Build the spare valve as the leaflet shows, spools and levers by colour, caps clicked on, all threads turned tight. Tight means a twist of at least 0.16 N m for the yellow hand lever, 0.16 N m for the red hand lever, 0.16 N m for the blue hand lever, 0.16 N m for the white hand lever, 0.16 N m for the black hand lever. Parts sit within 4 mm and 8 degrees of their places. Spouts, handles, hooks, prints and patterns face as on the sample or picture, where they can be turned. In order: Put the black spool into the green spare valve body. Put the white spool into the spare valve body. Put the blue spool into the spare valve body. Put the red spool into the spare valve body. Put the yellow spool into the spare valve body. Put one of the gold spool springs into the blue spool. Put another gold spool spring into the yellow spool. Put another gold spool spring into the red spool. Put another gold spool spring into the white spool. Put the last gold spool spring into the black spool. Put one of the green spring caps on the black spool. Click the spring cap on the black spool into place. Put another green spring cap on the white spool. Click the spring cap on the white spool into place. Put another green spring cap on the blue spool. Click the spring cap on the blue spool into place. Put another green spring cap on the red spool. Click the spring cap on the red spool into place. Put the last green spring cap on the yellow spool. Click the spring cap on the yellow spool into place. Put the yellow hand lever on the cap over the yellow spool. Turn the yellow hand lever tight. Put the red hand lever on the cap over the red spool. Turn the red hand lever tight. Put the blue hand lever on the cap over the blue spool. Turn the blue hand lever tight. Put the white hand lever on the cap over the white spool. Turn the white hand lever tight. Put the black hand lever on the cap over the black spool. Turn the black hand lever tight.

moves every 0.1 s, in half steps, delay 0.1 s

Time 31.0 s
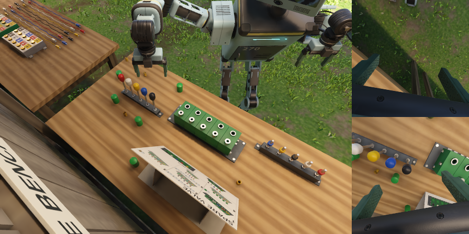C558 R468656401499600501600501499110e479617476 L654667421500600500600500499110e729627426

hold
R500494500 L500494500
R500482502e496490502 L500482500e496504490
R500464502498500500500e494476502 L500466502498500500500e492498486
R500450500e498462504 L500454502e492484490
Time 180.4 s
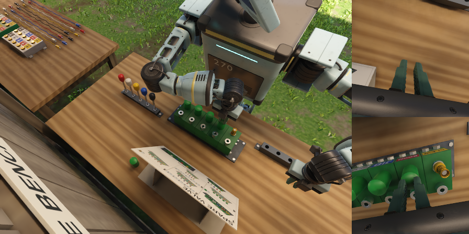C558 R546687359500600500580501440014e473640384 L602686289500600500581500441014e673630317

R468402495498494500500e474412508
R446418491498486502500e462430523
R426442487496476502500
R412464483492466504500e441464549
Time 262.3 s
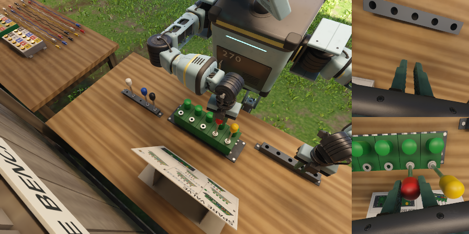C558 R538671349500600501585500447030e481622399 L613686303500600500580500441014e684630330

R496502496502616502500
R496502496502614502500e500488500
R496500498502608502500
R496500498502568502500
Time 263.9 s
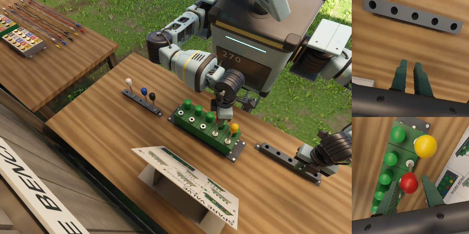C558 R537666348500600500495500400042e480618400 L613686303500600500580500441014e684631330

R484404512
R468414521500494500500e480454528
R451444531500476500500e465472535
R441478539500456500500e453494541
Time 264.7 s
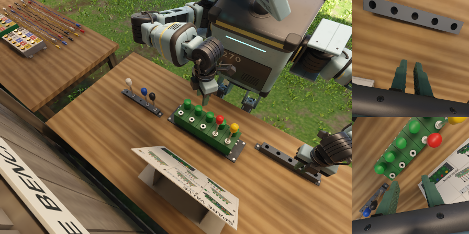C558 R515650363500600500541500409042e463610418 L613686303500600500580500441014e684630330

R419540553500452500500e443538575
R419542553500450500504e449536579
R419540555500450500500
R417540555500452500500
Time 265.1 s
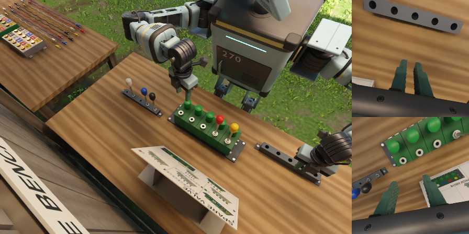C558 R497659375500600500572500430046e452618436 L613686303500600500580500441014e684630330

R417540555500452500500
R419540555500450502500
R419540555500450502500
R417540555500450500500
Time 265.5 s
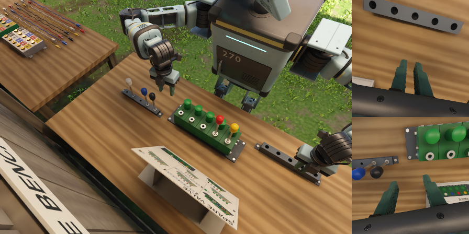C558 R479668387500600500592500461046e446626455 L613686303500600500580500441014e684630330

R419540555500452500500e493514588
R419540555500452502500
R421540553500452502500
R425538549498454500500
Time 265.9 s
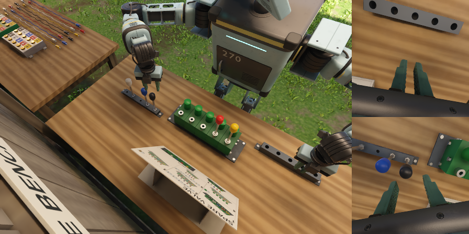C558 R464675398500600500600500491046e445628469 L613686303500600500580500441014e684630330

R443528537498466500500
R464516523500478502500
R484508512
hold
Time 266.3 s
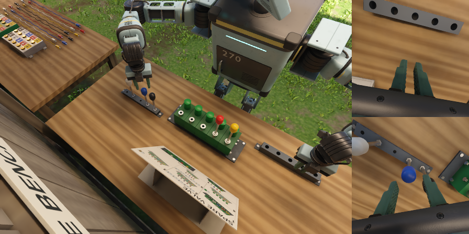C558 R453681405500600500599500514046e446630481 L613686303500600500580500441014e684630330

R500500500500500500500
hold
R500502500
R500510500
R500522500
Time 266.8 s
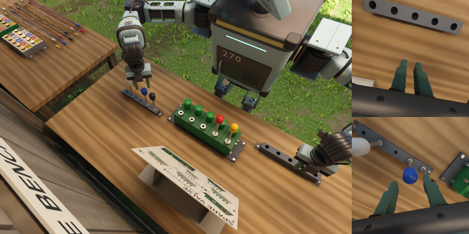C558 R453682405500600500599500514046e446631481 L613686303500600500580500441014e684630330

R498538502
R498548502
R500542502
R502528500500500500460
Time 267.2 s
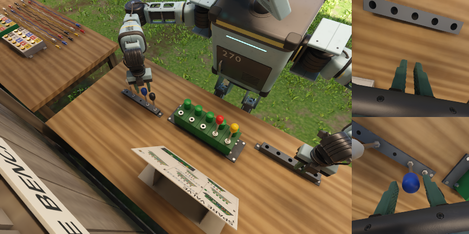C558 R453689405500600500599500514046e446633482 L613686303500600500580500441014e684630330

R500514500500500500460
R500504500500500500462
hold
R500498500
R500484500
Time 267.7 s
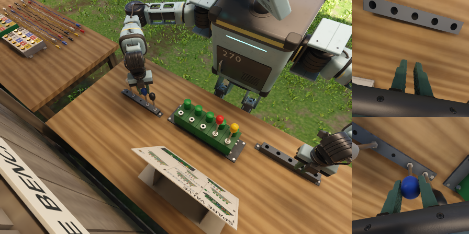C558 R453692405500600500599500514030e446634482 L613686303500600500580500441014e684630330

R500462498
R500428498e498472498
R500404500e498464496
R500390500
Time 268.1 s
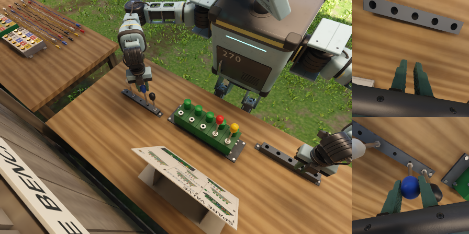C558 R453681405500600500599500514030e446629482 L613686303500600500580500441014e684630330

R502388498
R512390490
R522396482500494500500
R532426477500470500500
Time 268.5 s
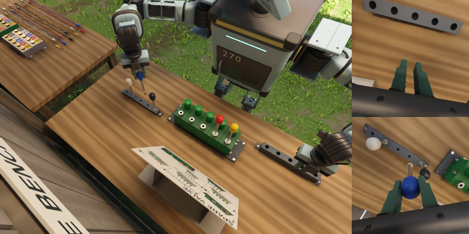C558 R455657404500600500599500515030e445622476 L613686303500600500580500441014e684630330

R538456475500446500500e499478462
R542478473500430500500e499486462
R544488471498420500500e501482464
R549500469498416498500e503482464
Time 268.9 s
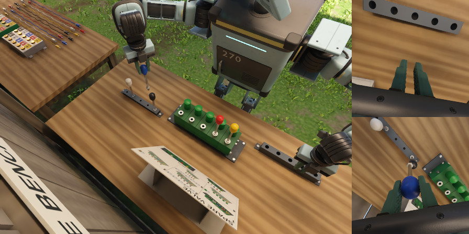C558 R462648399499600500588500548030e445619469 L613686303500600500580500441014e684630330

R551506467498416500500e503490460
R555512463498416500500e503500452
R559518463500416500500e505506444
R561516461500416500500e507506440
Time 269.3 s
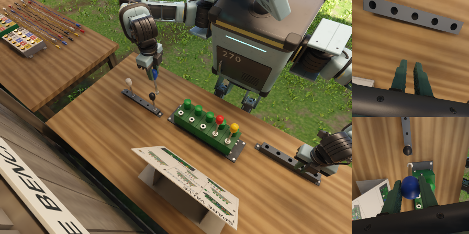C558 R474650391500600500534500594030e446617457 L613686303500600500580500441014e684630330

R559518461498416500500e509508442
R559518461498416498500e511510442
R559516461498416500500e515508438
R559516463498418500500e517512440
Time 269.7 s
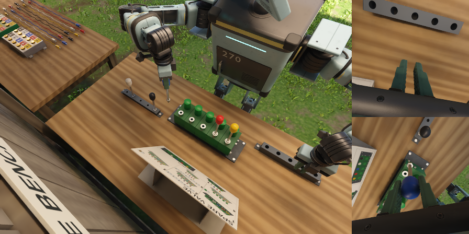C558 R486653383500600500478500598030e448619447 L613686303500600500580500441014e684630330

R559518463498416500500e521510440
R559516461498416500500e525492442
R561518461500416500500e527486444
R559516463500416500500e529496444
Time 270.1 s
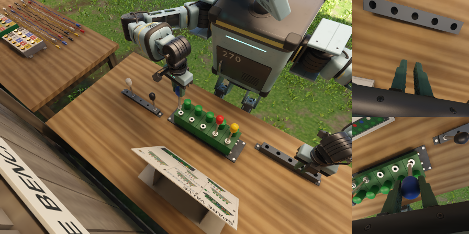C558 R499657375500600500424500566030e452619434 L613686303500600500580500441014e684630330

R559518463498414498500e531508443
R559518461498416498500e533514443
R559516461498416500500e537512443
R557514463498418500500e539510447
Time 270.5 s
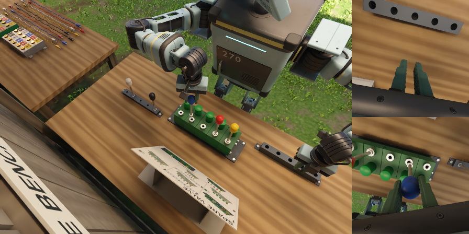C558 R513661365500600500400500499030e462621418 L613686303500600500580500441014e684630330

R555516467498424498500e537512455
R542512475498440498500e531508464
R526508482498462500500
R510504492500482500500
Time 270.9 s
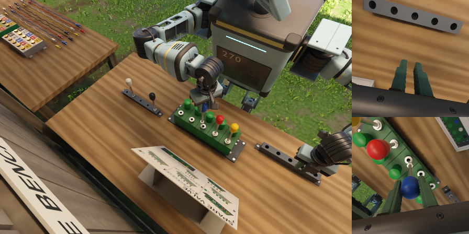C558 R524665359500600500413500451030e468623410 L613686303500600500580500441014e684630330

R502500498
hold
hold
R500504500
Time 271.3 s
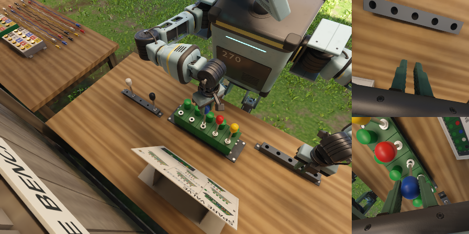C558 R525665358500600500415500447030e468623409 L613686303500600500580500441014e684630330

R498510500
R498514500
R500514500
R500514500
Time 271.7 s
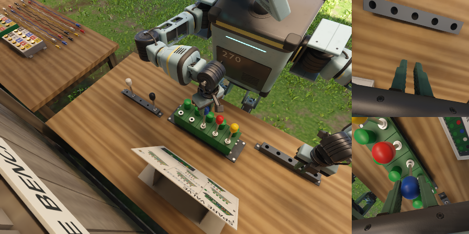C558 R524668358500600500415500447030e468624410 L613686303500600500580500441014e684630330

R500512500
R496506500500500502500
R494504498500508502500
R494504498500546502500
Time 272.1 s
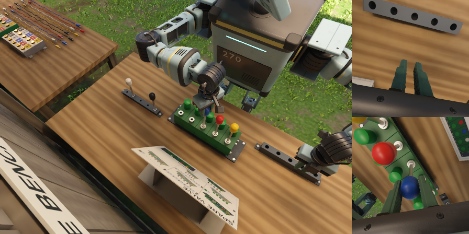C558 R525669358501600500415501448030e468625409 L613686303500600500580500441014e684630330

R494504498502586502500
R494504498502606502500e500492502
R494504498502610502500
R494504498502612502500
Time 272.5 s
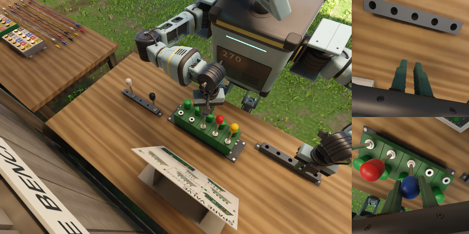C558 R525669358501600500400501507030e468625410 L613686303500600500580500441014e684630330

R494504500502610502500
R494504500502610502500e500492500
R494504500504612502500
R496504500504612502500
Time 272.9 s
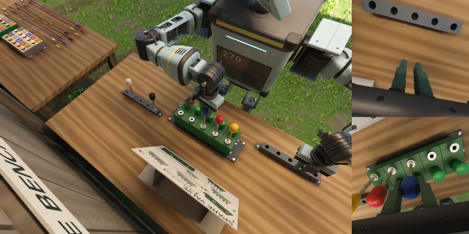C558 R525669358501600499436501577030e468624410 L613686303500600500580500441014e684630330

R496504500504612502500e502492498
R496504500504612502500
R496504500506610502500
R496504500506610500500e502492498
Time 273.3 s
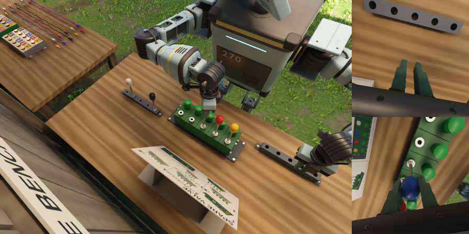C558 R525669358500600498514502599030e468622410 L613686303500600500580500441014e684630330

R496504500504610500500
R496504500504610500500
R496504500504612500500e502492500
R496504500504612498500
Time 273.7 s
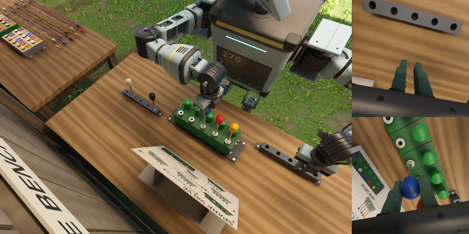C558 R525669358499600499581501558030e468621410 L613686303500600500580500441014e684630330

R498504500504612498500
R498504498504612498500e500492500
R498504498502612498500
R496504498500610500500
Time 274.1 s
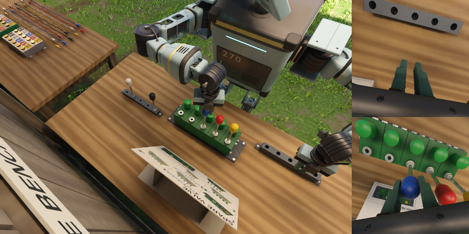C558 R525669358499600500598501480030e468619410 L613686303500600500580500441014e684630330

R496504498502610500500
R496504498502612500500e500490502
R496504498500612500500
R496504498502612500500
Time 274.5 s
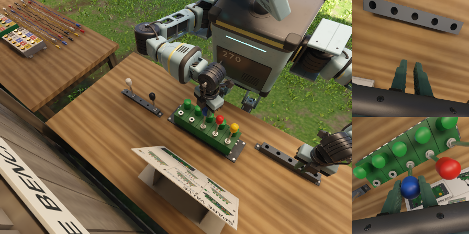C558 R525669358500600500552500415030e468617410 L613686303500600500580500441014e684630330

R496504498502610500500e502486502
R496504498502610502500
R496504498502604502500
R496504498502566500500
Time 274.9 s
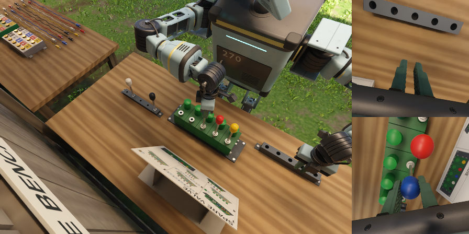C558 R525669358500600499474499404030e468614411 L613686303500600500580500441014e684630330

R496504498502524500500
hold
hold
R496504500502454500512
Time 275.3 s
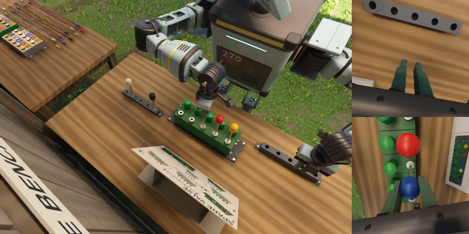C558 R525669358500600499456499410030e469614411 L613686303500600500580500441014e684630330

R496504500502406500500e500510498
R498502498500386500500
R502500500498384500500
R502500502500384500500e500510498
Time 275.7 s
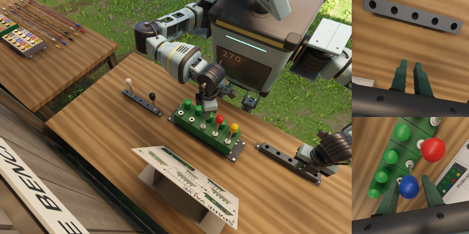C558 R525670358500600500531500405042e468616411 L613686303500600500580500441014e684630330

R500500500500384500500
R500500498498384500500
R500502500498384500500e498508500
R500500502500384500500
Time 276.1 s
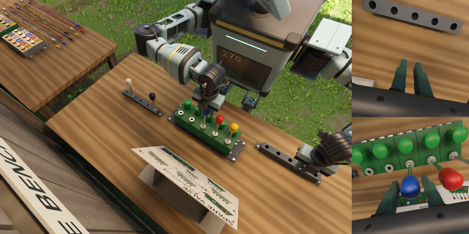C558 R525670358500600500588500453042e468618410 L613686303500600500580500441014e684630330

R500500500500384500500
R500500500498384500500e498510500
R500500500498386500500
R498500500498384500500e500504500
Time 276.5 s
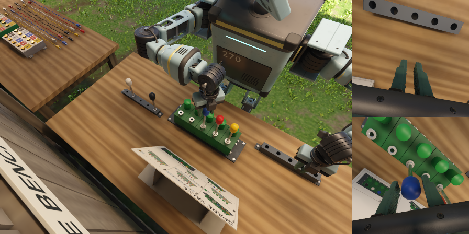C558 R525670358500600500588501547042e468621410 L613686303500600500580500441014e684630330

R500500500500386500500
R500500500500384500500
R500502500500384500500
R500500500498384498500e500504500
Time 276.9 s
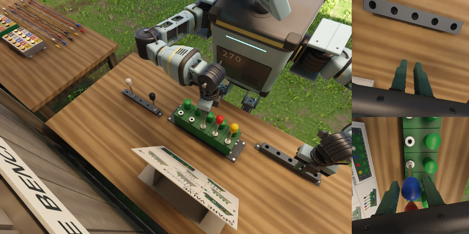C558 R525670358499600500521500598042e468623410 L613686303500600500580500441014e684630330

R500500500498384498500
R500500500498384500500
R500502500498384500500e500504498
R500500500498386500500
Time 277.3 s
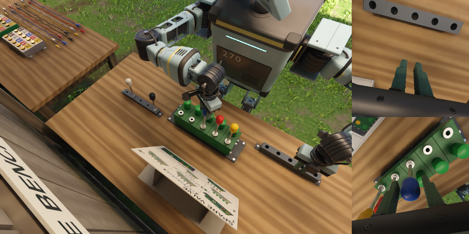C558 R525670358500600500438500579042e468624410 L613686303500600500580500441014e684630330

R500500500498386500500
R500500500498384500500
R500502500500400500460e500500500
R500500500500482500460
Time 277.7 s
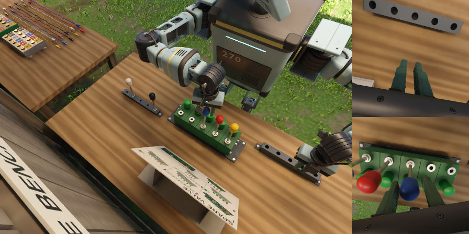C558 R525670358500600500401500516041e468625409 L613686303500600500580500441014e684630330

R500500500500566500467
R498500500502606500500
R498500500502614500500e500492500
R498500500502614502500
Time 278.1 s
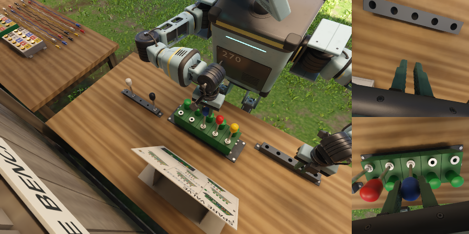C558 R525670358500600500419500558030e468625410 L613686303500600500580500441014e684630330

R498500500502614502500
R498500500502614502500
R498500500504614502500e502488500
R498498500504612500500
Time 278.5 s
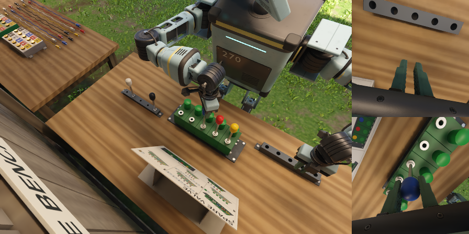C558 R525670358500600499501501600030e468623410 L613686303500600500580500441014e684630330

R498500500504614500500
R498500498504614500500
R498500498504614500500e502488498
R498500498504614500500
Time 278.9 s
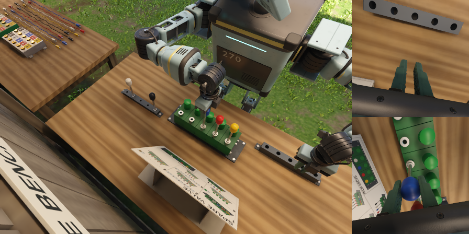C558 R525670358499600499576501565030e468621410 L613686303500600500580500441014e684630330

R498500498502616498500
R498500498502614498500
R498500498502614498500e500488502
R498500498502612498500
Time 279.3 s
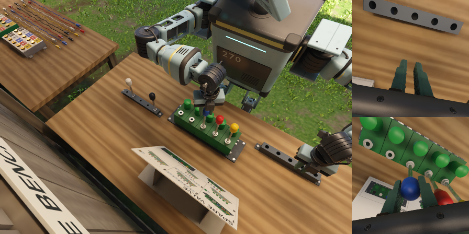C558 R525670358499600500599501486030e468619410 L613686303500600500580500441014e684631330

R498500498500614500500
R498498498500614500500
R496498498502614500500e500484504
R496498498502614500500
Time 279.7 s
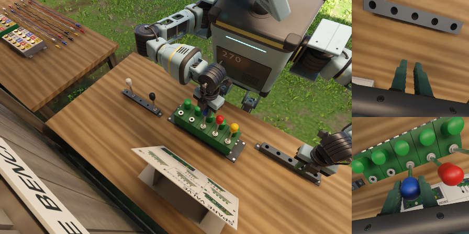C558 R525670358500600500554500416030e468617410 L613686303500600500580500441014e684630330

R496498498502614500500
R496498498502614502500
R496498498502606502500e502484500
R496498498502566502500
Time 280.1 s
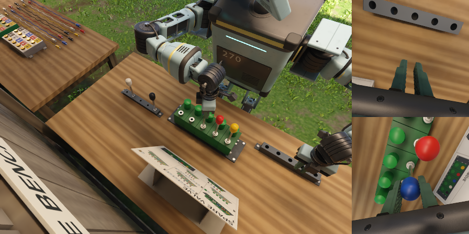C558 R525670358500600499474499403030e468615411 L613686303500600500580500441014e684630330

R496498500502522500500
R496498500502504500500
hold
R496498500502492500512
